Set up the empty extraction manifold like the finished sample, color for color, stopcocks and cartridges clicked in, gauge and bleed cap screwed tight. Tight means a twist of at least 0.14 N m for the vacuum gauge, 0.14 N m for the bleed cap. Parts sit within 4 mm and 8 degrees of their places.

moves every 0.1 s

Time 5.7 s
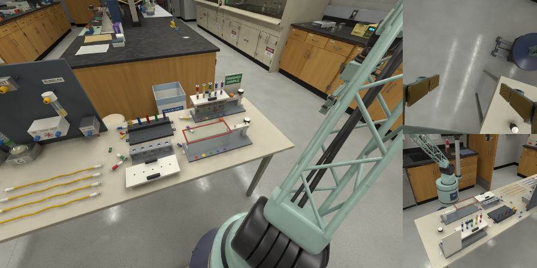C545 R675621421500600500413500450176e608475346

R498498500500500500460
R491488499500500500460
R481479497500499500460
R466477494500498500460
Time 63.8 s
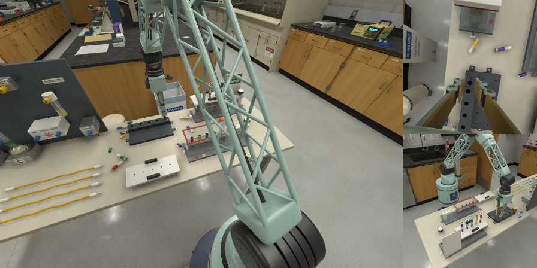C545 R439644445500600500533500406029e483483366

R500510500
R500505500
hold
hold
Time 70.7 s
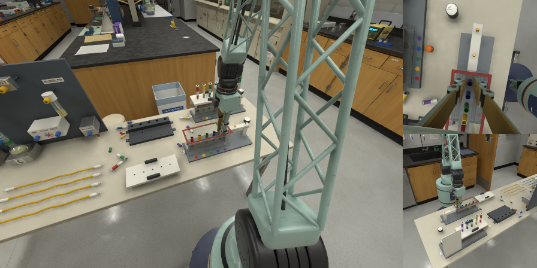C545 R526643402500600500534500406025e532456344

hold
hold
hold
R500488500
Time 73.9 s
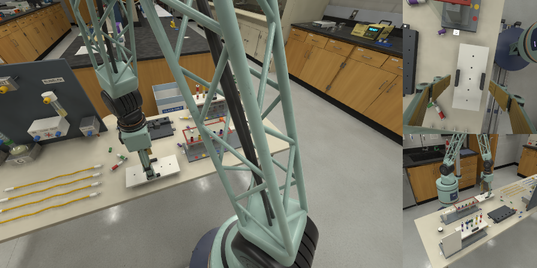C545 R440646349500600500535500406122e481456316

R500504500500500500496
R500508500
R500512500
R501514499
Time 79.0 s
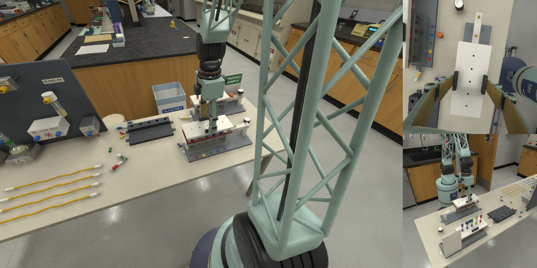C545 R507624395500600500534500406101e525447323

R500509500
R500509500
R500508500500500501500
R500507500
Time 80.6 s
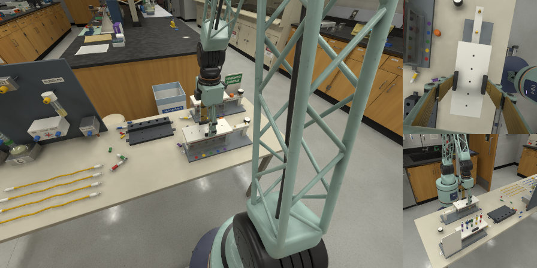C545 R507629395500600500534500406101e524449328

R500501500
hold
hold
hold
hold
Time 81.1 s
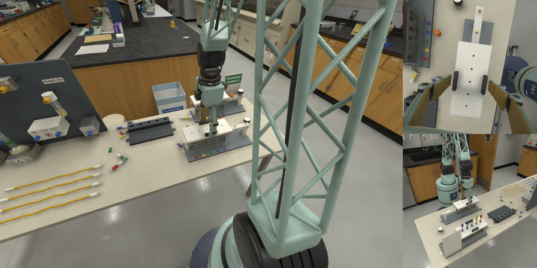C545 R507630395500600500534500406118e524449328

R500489500
R500475500
R497460501500503500500
R492453503500507499460
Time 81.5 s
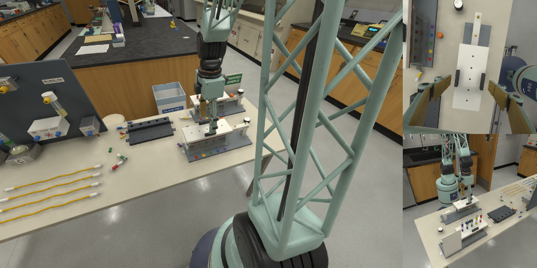C545 R506620395499600500532500405118e526446320

R483450506499514499460
R473452510499520500460
R461463514499523500500
R452476515499524501460
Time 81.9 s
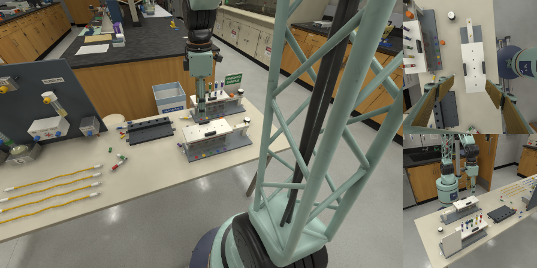C545 R498601398501600500510500400101e524443310

R447497516499525501460
R447515513500525501460
R452533509500524502465
R461544504501524503500
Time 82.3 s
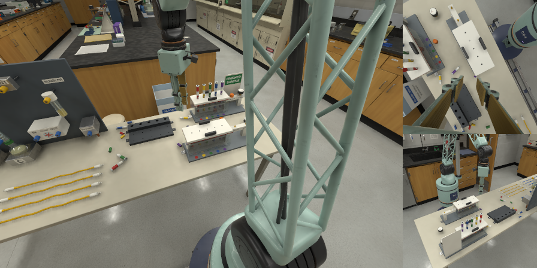C545 R473604404502600499468500405036e513448320

R471552499501524503500
R479556495501523502500
R486559494501519502500
R492559491501513502500
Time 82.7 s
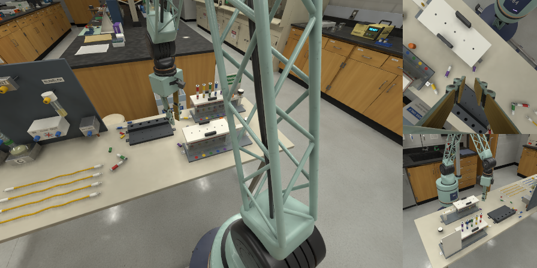C545 R464628403502600499438500421030e501456334

R496556489501507502500
R499553489501502502500
R501543491
R502532493
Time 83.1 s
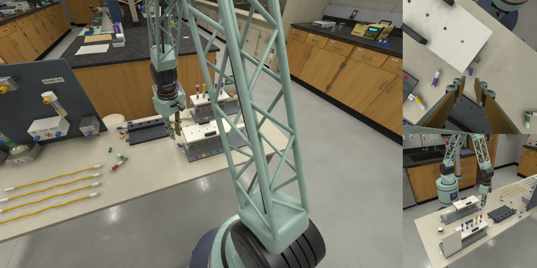C545 R463650399501600499434500425030e493465346

R501521496
R500515499
R500508500
hold
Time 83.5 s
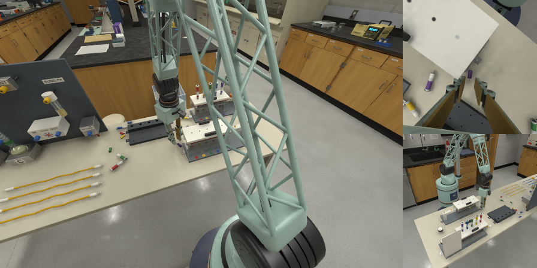C545 R463657398500600500434500425030e490468351

hold
hold
hold
R500503500
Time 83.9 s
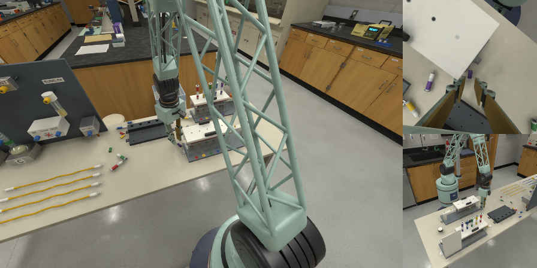C545 R463657398500600500434500425030e491468351

R500507500
R501511500500501500500
R501512500
R501511500500501500500
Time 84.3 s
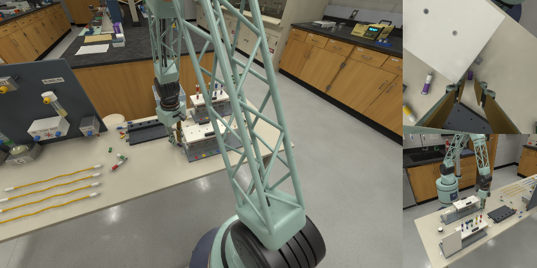C545 R463662398500600500433500426030e489470353

R500509499
hold
R500501500
hold
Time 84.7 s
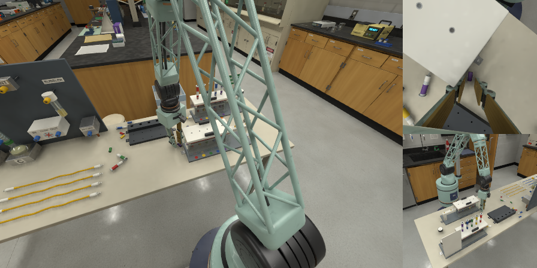C545 R463663398500600500433500426030e488472355

R500500500500500500481
hold
hold
hold
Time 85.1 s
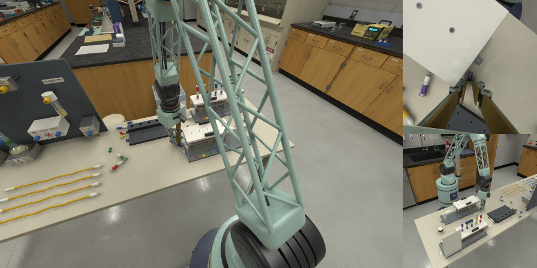C545 R463663398500600500433500426017e488472355

hold
hold
hold
R500500500500500500490
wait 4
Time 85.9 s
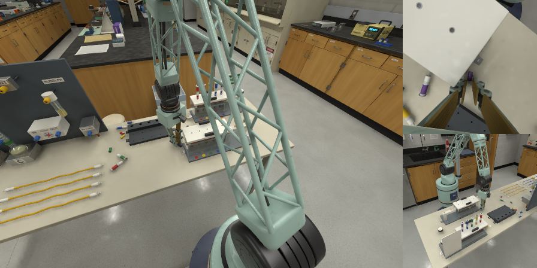C545 R463663398500600500433500426017e488472355

R500488500
R498473501
R494458503
R490450507
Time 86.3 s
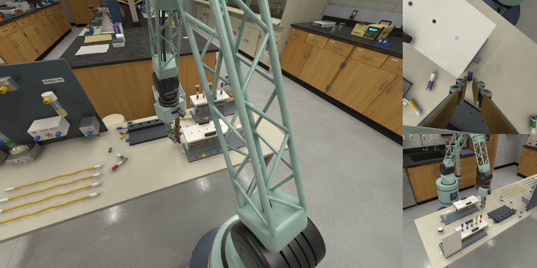C545 R462653398500600501433500426016e492466347

R490443508
R490440510
R493439512
R496439513499499500500
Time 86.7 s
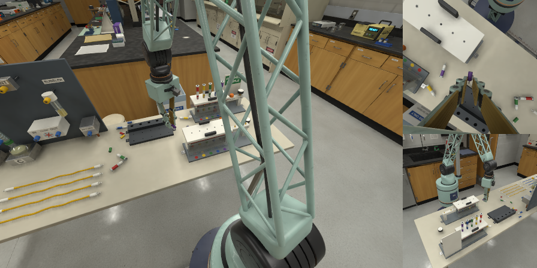C545 R458630402500600501433500426016e500456333

R501441515499494500500
R508443518499488500500
R520450524499483500500
R532462528500479499500
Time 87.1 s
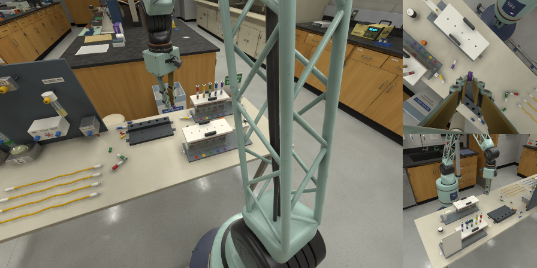C545 R460605409499600500443500418016e508450325

R543486530500478499500
R548510528500478499500
R547531524501478498500
R542542519502478498500
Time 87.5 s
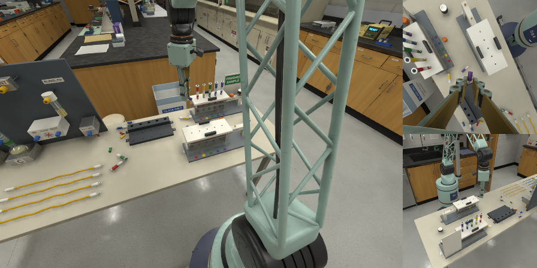C545 R481604422498600498478498403016e516452332

R535550515502478498500
R530555512502477498500
R525557509502478499500
R521559507502479499500
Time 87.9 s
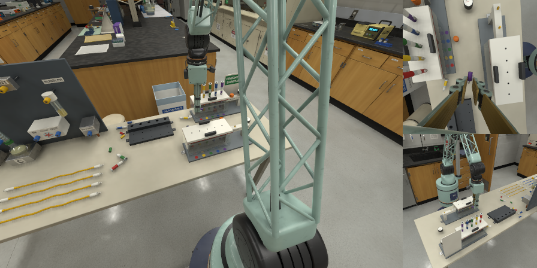C545 R494626427499600498511498401016e517459347

R516561506502483499500
R511561504502488499500
R507553502502493499500
R503543501
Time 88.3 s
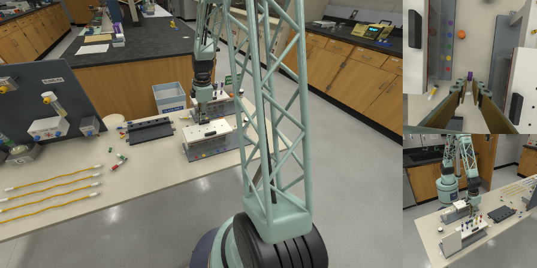C545 R499652429500600499530499405016e516470364

R501532500
R500523500
R500514499
R500509500
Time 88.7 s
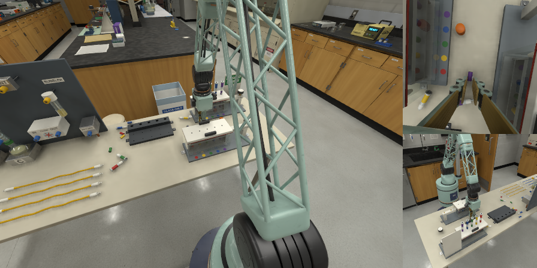C545 R500662429500600500530500405016e514476371

hold
R500502500
hold
hold
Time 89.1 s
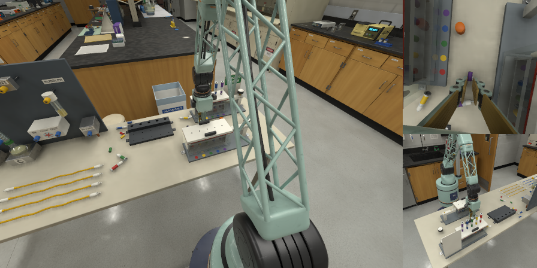C545 R500663429500600500530500405016e514477371

R500500500500500500514
hold
hold
hold
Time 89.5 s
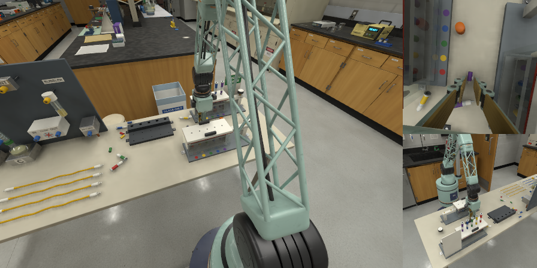C545 R500663429500600500530500405031e514477371

hold
hold
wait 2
R501489500499500501500
R502479500499500503497
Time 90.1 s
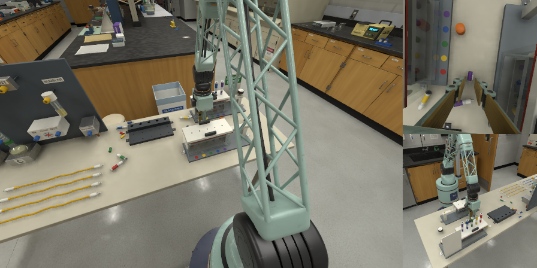C545 R500662429500600500530500405031e514476370

R506478501497500509500
R508485503495500514500
R511489505493500519500
R512488504493500522500
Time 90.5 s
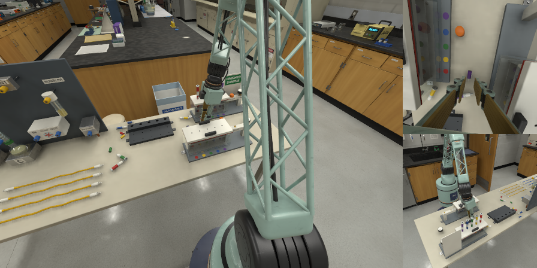C545 R503654430482598494530499405028e526473370

R515489506493500524500
R517489507492500526500
R516494508492500524500
R512504505494500519500
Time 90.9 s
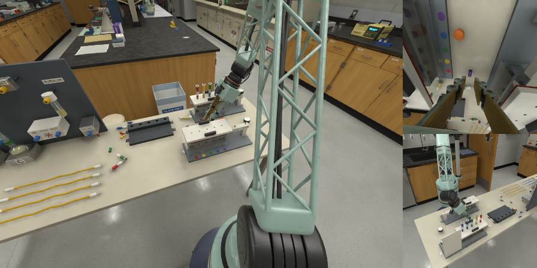C545 R509649433452586484531499405028e545480378

R505513502497501512500
R500516500
R497512499499500502500
R498506499
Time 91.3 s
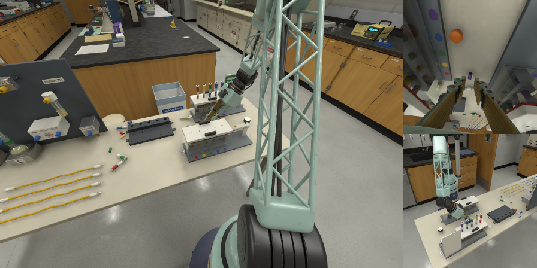C545 R510655433443580481531499405028e552488386

hold
hold
hold
hold
R499504499
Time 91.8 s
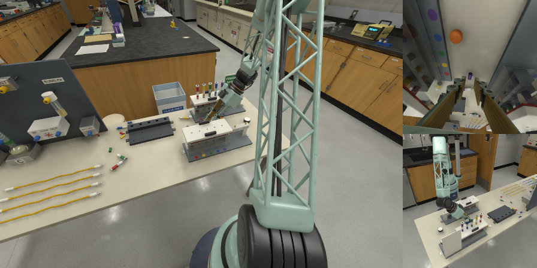C545 R510655433443580481531499405028e552488386

R497508499
R495512499501501500500
R495513499
R496512499
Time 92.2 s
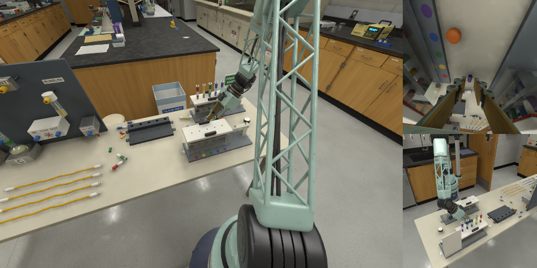C545 R508660432442580482530500405028e551491388

R497509500500501500500
R499505499
hold
R500500500
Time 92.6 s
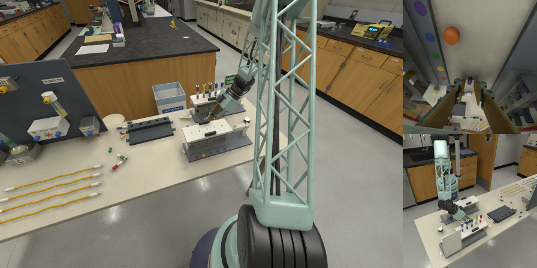C545 R508662432442580482529500404028e551492389

R500500500500500499472
hold
hold
hold
